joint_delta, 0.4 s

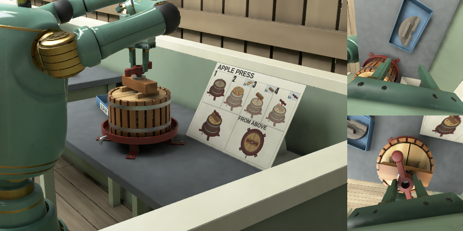R joints 114 11 -95 88 -111 108 20, 486 -2 1018, 0 0 -100, 36 -93 0, 40. L joints 106 25 -79 55 135 -132 -14, 632 233 1052, -1 -1 -100, 100 -5 0, 72. Torso joints 275. Base. Camera -470 -1377 1404, 60 74 -32, 78 -63 0

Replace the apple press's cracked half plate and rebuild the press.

R475500528499460532749518 L500500500500500500499500 B500500500
